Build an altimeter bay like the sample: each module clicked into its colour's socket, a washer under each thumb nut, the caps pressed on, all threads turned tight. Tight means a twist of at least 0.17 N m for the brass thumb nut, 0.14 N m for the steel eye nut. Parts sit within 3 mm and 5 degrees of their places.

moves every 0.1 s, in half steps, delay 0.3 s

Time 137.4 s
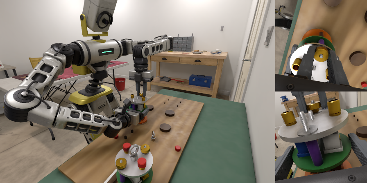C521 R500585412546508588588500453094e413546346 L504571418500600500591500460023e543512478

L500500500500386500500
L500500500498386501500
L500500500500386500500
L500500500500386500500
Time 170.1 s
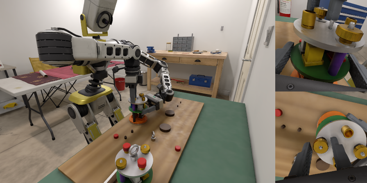C521 R494571403500600500504500600034e446507350 L497585409417509445444500583094e541554507

hold
R500500500500496500500
hold
hold
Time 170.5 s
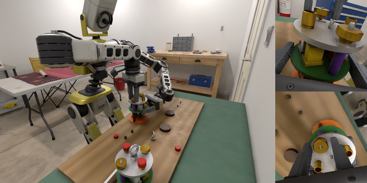C521 R494571403500600500438500578034e446508350 L497585409417509445444500583094e541554507

R500500500500548500466e502488504
R500500500498594501500
R500500500500612500500
R500500500500614500500
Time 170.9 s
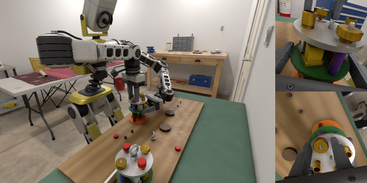C521 R494571403500600500439500579029e446508350 L497585409417509445444500583094e541554507

R500500500500616500500
R500500500500616500500e498488501
R498500501500614500500
R499500503500614500500
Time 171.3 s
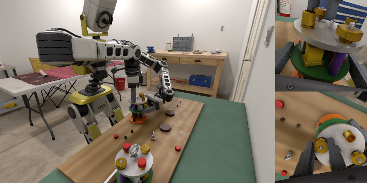C521 R494571403500600500506500600024e446507350 L497585409417509445445500583094e541554507

R501500502500614500500
R501500502500614500500e502488504
R501500502500616500500
R501500502500616500500
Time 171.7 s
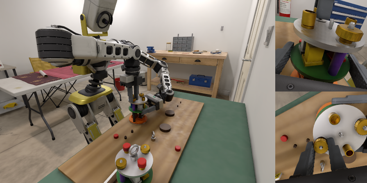C521 R494571403500600500578500562024e446505350 L497585409417509445445500583094e541554507

R501500502500614500500
R501500502500614500500e502486504
R501500502500614500500
R501500502500614500500
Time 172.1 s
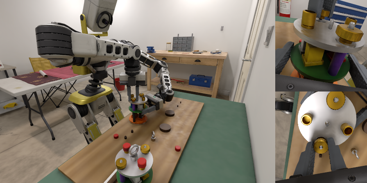C521 R494571403500600500598500483024e446503351 L497585409417509445445500583094e541554507

R501500502500614500500
R501500502500616500500e499486503
R503500501500616500500
R503500501500614500500
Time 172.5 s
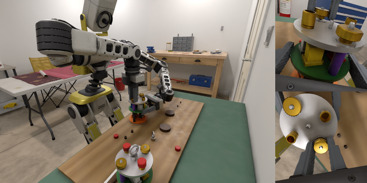C521 R494571403500600500553500415024e446501351 L497585409417509445444500583094e541554507

R503500501500614500500e500484504
R503500501499616498500
R503500501499616498500
R502500499500614500500
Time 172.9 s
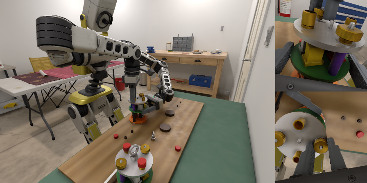C521 R494571403500600500472500404024e446499352 L497585409417509445444500583094e541554507

R502500499500614500500e501482506
R500500500500614500500
R500500500500614500500
R500500500500608500500
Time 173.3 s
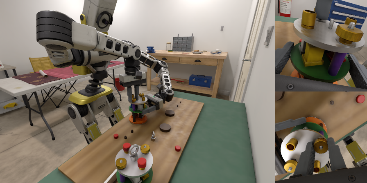C521 R494571403500600500410500457024e446496353 L497585409417509445444500583094e541554507

R500500500500570500500
hold
hold
R500500500
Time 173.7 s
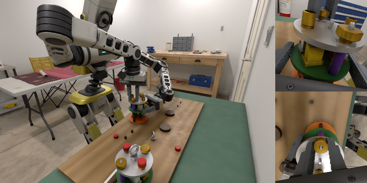C521 R494571403500600500407500536024e446492354 L497585409417509445444500583094e541554507

R500500500500492500510
R500500500500454500500
R500500500500412500500e497506495
R500500500500390500500
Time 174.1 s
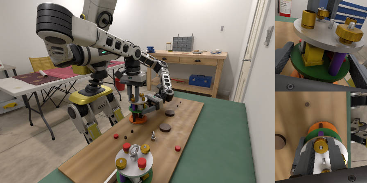C521 R494571403500600500412500547024e446492354 L497585409417509445444500583094e541554507

R500500500500386500500
R500500500500386500500
R500500500500384500500
R500500500500384500500e497508495
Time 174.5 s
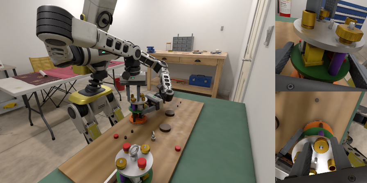C521 R494571403500600500400500495034e446494354 L497585409417509445444500583094e541554507

R500500500500386500500
R500500500500386500500
R500500500500386500500
R500500500500386500500
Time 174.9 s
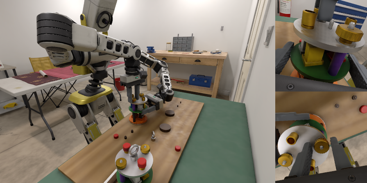C521 R494571403500600500437500422034e446497353 L497585409417509445444500583094e541554507

R500500500502386499500e499508498
R500502500500386500500
R500500500500384500500
R500500500500384500500
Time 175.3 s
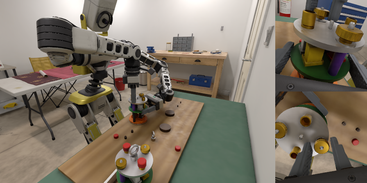C521 R494571403500600500516500401034e446500352 L497585409417509445444500583094e541554507

R500500500500386500500e498508496
R500500500500386500500
R500500500500386500500
R500500500500386500500
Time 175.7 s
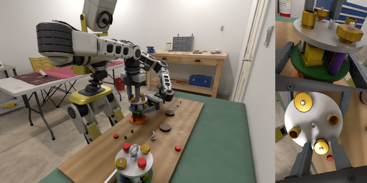C521 R494571403500600500584500446034e446502351 L497585409417509445444500583094e541554507

R500500500500386500500e500504500
R500500500500386500500
R500500500500384500500
R500500500500384500500
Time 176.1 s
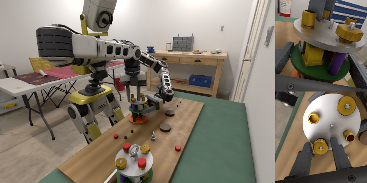C521 R494571403500600500593500536034e446505350 L497585409417509445444500583094e541554507

R499500498498386501500e503504501
R500500500500386500500
R500500500500386500500
R500500500500386500500
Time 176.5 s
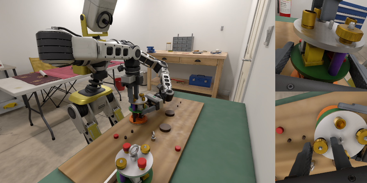C521 R494571403500600500535500594034e446506350 L497585409417509445444500583094e541554507

R500500500500394500500e500502500
R500500500500432500500
R500500500500474500500
hold
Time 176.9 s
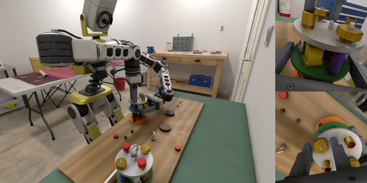C521 R494571403500600500463500593034e446508350 L497585409417509445444500583094e541554507

hold
R500500500500546500466
R500500500500594500500
R500500500500614500500
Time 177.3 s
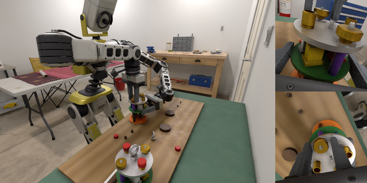C521 R494571403500600500437500578034e446508350 L497585409417509445444500583094e541554507

R500500500500614500500e502488504
R498500501500614500500
R498500501500614500500
R500500500500614500500
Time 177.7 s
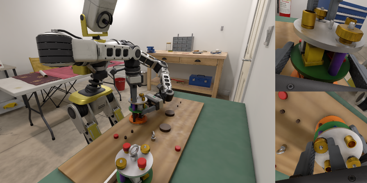C521 R494571403500600500486500599023e446508350 L497585409417509445445500583094e541554507

R501500502500616500500e501488502
R501500502500616500500
R501500502500614500500
R501500502500614500500
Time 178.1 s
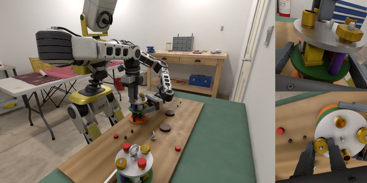C521 R494571403500600500572500570023e446505350 L497585409417509445445500583094e541554507

R501500502500614500500e502488504
R501500502502614499500
R501500502502614499500
R501500502500616500500e502488504
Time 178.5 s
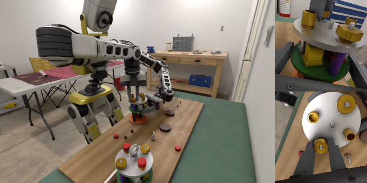C521 R494571403500600499600500504023e446504350 L497585409417509445445500583094e541554507

R502500504500616500500
R501500502500614500500
R503500501502614499500e499488503
R503500501500614500500
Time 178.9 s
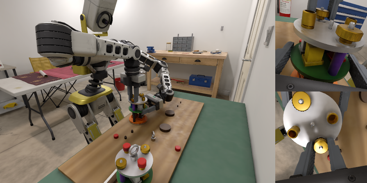C521 R494571403500600500569500428023e446502351 L497585409417509445444500583094e541554507

R503500501500614500500
R503500501499616498500
R503502501499616498500e500484504
R503500501500614500500
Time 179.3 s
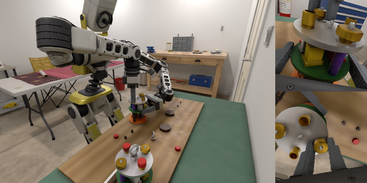C521 R494571403500600500493500400023e446499352 L497585409417509445444500583094e541554507

R502500499500614500500
R502500499500614500500
R502500499500614500500e501482506
R500500500500616500500
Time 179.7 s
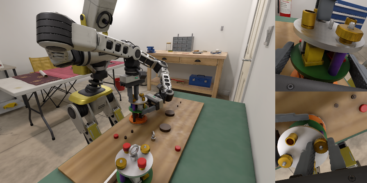C521 R494571403500600500421500439023e446497353 L497585409417509445444500583094e541554507

R500500500500608500500
R500500500500568500500
R500500500500526500500
hold
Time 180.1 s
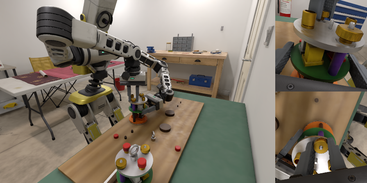C521 R494571403500600500404500528023e446493354 L497585409417509445444500583094e541554507

hold
R500500500500452500511
R500500500500406500500
R500500500500386500500e500512496
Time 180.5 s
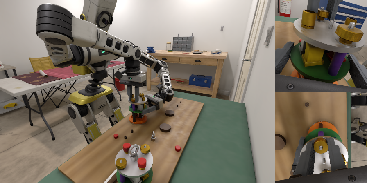C521 R494571403500600500412500547023e446493354 L497585409417509445444500583094e541554507

R500502500500386500500
R500500500500386500500
R500500500500386500500
R500500500500386500500e497510495
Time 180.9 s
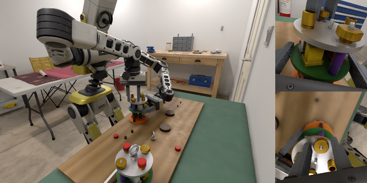C521 R494571403500600500401500484034e446495353 L497585409417509445444500583094e541554507

R500500500500386500500
R500500500500384500500
R500500500500384500500
R500500500500386500500e498508496
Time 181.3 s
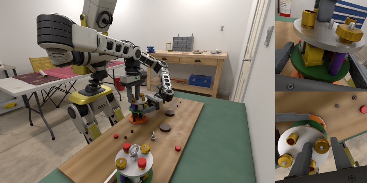C521 R494572403500600500437500422034e446498352 L497585409417509445444500583094e541554507

R500500500500386500500
R500500500500386500500
R500500500500386500500e498508496
R500500500500384500500
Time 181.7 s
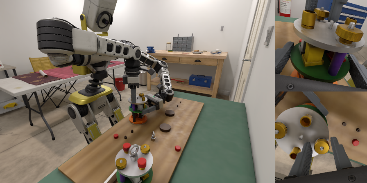C521 R494571403500600500516500401034e446500352 L497585409417509445444500583094e541554507

R500500500500384500500
R500502500500386500500e498508496
R500500500500386500500
R500500500500386500500
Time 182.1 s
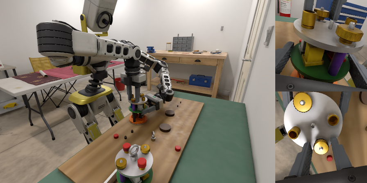C521 R494571403500600500584500446034e446502351 L497585409417509445444500583094e541554507

R500500500501386502500
R500500500500386500500e499504498
R500500500500384500500
R500500500500384500500
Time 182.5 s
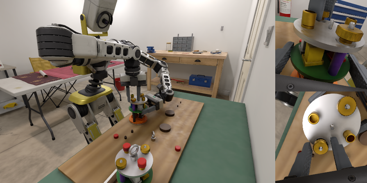C521 R494571403500600500596500527034e446505350 L497585409417509445444500583094e541554507

R500500500500386500500
R500500500500386500500e499506498
R500500500500386500500
R500500500498386501500
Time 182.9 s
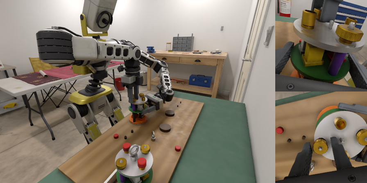C521 R494572403500600500544500590034e446506350 L497585409417509445444500583094e541554507

R499500498500392500500e500502500
R500500500500432500500
R500500500500474500500
hold
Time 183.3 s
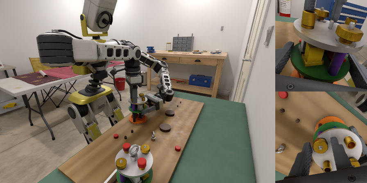C521 R494571403500600500463500593034e446508350 L497585409417509445444500583094e541554507

hold
R500500500499548498466
R500500500499594498500
R500500500500614500500
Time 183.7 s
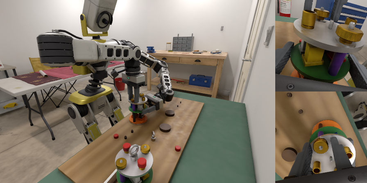C521 R494572403500600500436500577034e446508350 L497585409417509445444500583094e541554507

R500500500500614500500e501490502
R498500501500614500500
R498500501500614500500
R498500501502616499500e499490503
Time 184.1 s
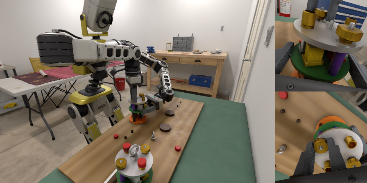C521 R494572403500600500485500599023e446508350 L497585409417509445445500583094e541554507

R501500502502616499500
R501500502500614500500
R501500502502614499500
R501500502502616499500e499490503
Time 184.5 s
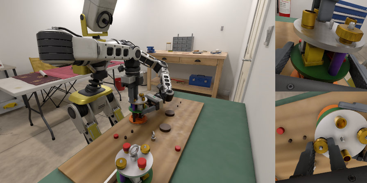C521 R494572403500600500564500577023e446506350 L497585409417509445445500583094e541554507

R501500502500616500500
R502500504499614498500
R502500504499614498500
R501500502501614497500e499488503
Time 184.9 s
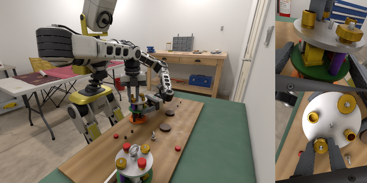C521 R494572403500600500600500493023e446503351 L497585409417509445445500583094e541554507

R503500501501614497500
R503500501499616498500
R503500501500616500500e503486505
R503500501500614500500
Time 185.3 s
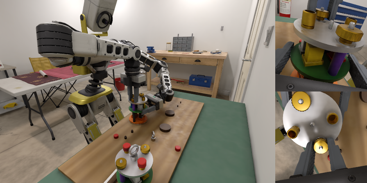C521 R493572403500600500570500428023e446502351 L497585409417509445444500583094e541554507

R503500501499614498500
R503498501499614498500
R503498501500616500500
R503498501500616500500e502482508
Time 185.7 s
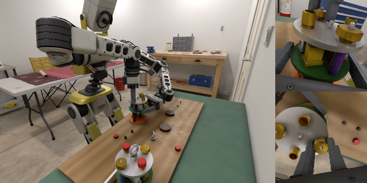C521 R494572403500600500493500400023e446499352 L497585409417509444444500583094e541554507

R502498499500614500500
R502498499500614500500
R500498500500616500500
R500498500500616500500
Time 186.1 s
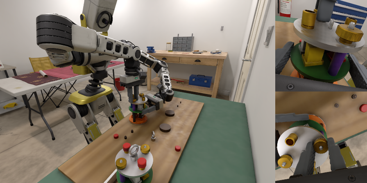C521 R494572403500600500421500439023e446497352 L497585409417509444444499583094e541554507

R500498500500606500500e502480508
R500498500500568500500
R500498500500526500500
hold
